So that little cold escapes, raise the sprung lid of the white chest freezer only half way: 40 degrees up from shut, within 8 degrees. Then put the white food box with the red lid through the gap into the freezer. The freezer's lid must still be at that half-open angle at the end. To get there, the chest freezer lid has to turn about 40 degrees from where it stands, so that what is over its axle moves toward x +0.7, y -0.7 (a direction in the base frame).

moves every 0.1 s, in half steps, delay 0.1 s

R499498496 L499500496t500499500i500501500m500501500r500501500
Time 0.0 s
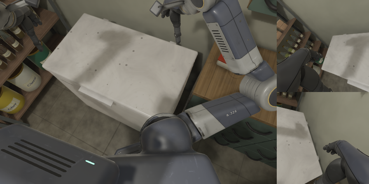C566 R518608356500600499469501595096t515488623i521606624m504606625r487607622l472604602e575605294 L406602350500600500530500405096t515512623i521394624m504394625r487393622l472396602e362595286

L499508496504502499500t500496501i500505501m500505500r500505500l500503502
L496524495508506499500t500495501i500506501r500505500
L492546495513510500500t500493501i500506501m500505500r500505500l500503502
L490564495520514501500t500496501i500502500m500501500r500505500l500504502
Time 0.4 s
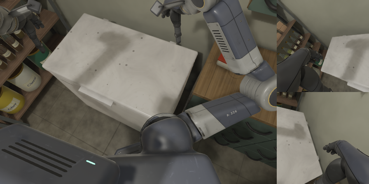C566 R518608356500600499469501595096t515488623i521606624m504606625r487607622l472604602e575605294 L406606350500600504528504404093t515508624i521400625m504398625r488398622l472398604e360598285

L489580493523518500500t500487502i500506501m500503500e447578466
L488592491525520499500t500499500i500501500m500503500
L488596491528520500500t500490501i500505501m500503500
L489596493530522500500t500504499i500499500m500501500
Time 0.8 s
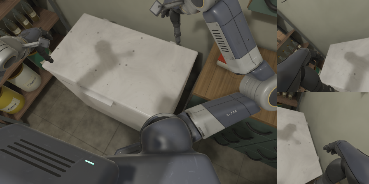C566 R518607356500600499469501595096t515488623i521606624m504606625r487607622l472604602e575605294 L404627350501597524513524404081t515499625i521405626m504402625r488402622l472402606e347620276

L489596493530522500500t500505499i500498499e467616423
L489598493530522500500i500497499e480618411
L488600491530520500500e495622400
L488602490529520498500e511620390
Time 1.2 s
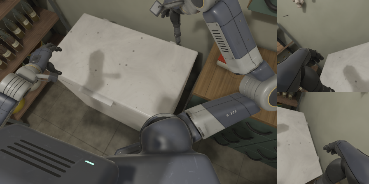C566 R518608356500600499469501595096t515488623i521606624m504606625r487607622l472604602e575605294 L402645350506591542499542409085t515503625i521403625m504402625r488402622l472402606e342640262

L485602488529518498500e527612382
L485604488530516500500e542598382
L484604487529514498500e547576389
L484604485529512498500e545554402
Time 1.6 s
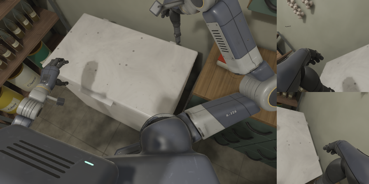C566 R518607356500600499469501595096t515488623i521606624m504606625r487607622l472604602e574605294 L399668349513579559488561421086t515504625i521403625m504402625r488402622l472402606e348664237

L483604483528508496500e543538420
L482604481528506496500
L481604477528504496500
L481602477526504495500
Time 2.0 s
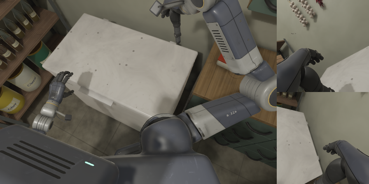C566 R518607356500600499469501595096t515488623i521606624m504606625r487607622l472604602e574605294 L395690346518565574485576437086t515504624i521403625m504402625r488402622l472402606e358674219

L478602476526502495500
L478602474526498495500
L480594473523496494500
L481582477521498494500
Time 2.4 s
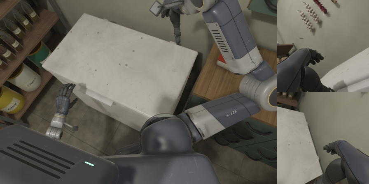C566 R518607356500600499469501595096t515488623i521606624m504606625r487607622l472604602e574605294 L391712341520548585489588453086t515504624i521403625m504402625r488402622l472402606e368680216

L484566480516498496500
L490548484510498498500
L493526492506498498500
L496510495
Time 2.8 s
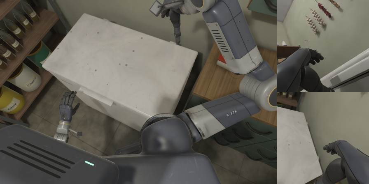C566 R518607356500600499469501595096t515488623i521606624m504606625r487607622l472604602e574605294 L388725338520538590492592463086t515504624i521403625m504402625r488402622l472402606e374685221

hold
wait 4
L499498498
hold
hold
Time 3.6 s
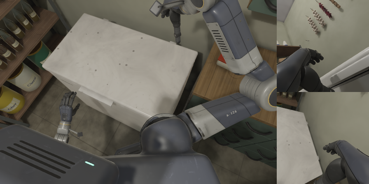C566 R518607356500600499469501595096t515488623i521606624m504606625r487607622l472604602e574605294 L388725338520538590492593463086t515504624i521403625m504402625r488402622l472402606e375686222

L512508504
L526518514
L538526522
L543528529
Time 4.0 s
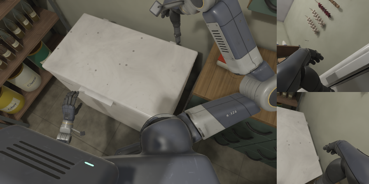C566 R518607356500600499469501595096t515488623i521606624m504606625r487607622l472604602e574605294 L392728340520538590492593463086t515504624i521403625m504402625r488402622l472402606e377687224

L540522532
L536514534
L530506536
L526502535
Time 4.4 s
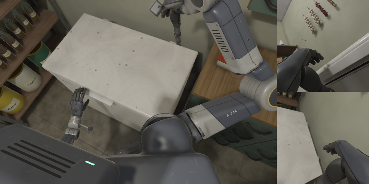C566 R518608356500600499469501595096t515488623i521606624m504606625r487607622l472604602e574605294 L400732348520538590492593463086t515504624i521403625m504402625r488402622l472402606e381689234

L521500535
L521496533
L515486522
L508480510
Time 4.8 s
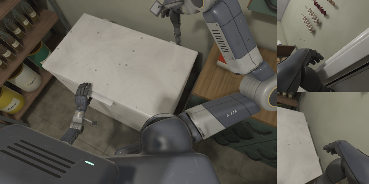C566 R518608356500600499469501595096t515488623i521606624m504606625r487607622l472604602e574605294 L405732356520538590492593463086t515504624i521403625m504402625r488402622l472402606e382688243

L503476501
L502474499
L501472502t500497500
L503470503t501493502
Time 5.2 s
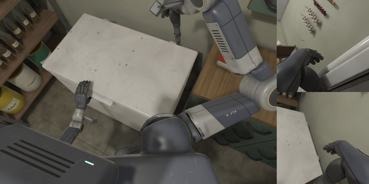C566 R518607356500600499469501595096t515488623i521606624m504606625r487607622l472604602e574605294 L406728356519538590492592463093t514510623i521403625m504402625r488402622l472402606e382689241

L504466505t501491502
L505460507t501489502
L504454505500502500500t501486503
L504448505496500501500t501486503e485496476
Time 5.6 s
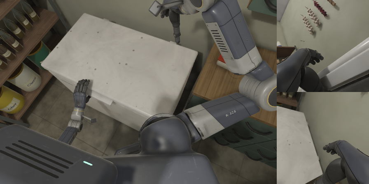C566 R517607356500600499469501595096t515488623i521606624m504606625r487607622l472604602e574605294 L406724357520538590492592463092t514510623i521403625m504402625r488402622l472402606e382689238

L503432509490500502500t501486503
L504414511488500502500t501485503
L507398512488500502500t502484503
L509394518488500502500t501484503
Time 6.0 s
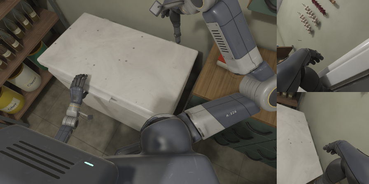C566 R518607356500600499470501595096t515488623i521606624m504606625r487607622l472604602e574605294 L406710358519545587490589456089t515506624i521403625m504402625r488402622l472402606e379688232

L511392524488500502500t501486502
L514392527488500502500
L515394531488500502500
L516396532488500502500t500490501
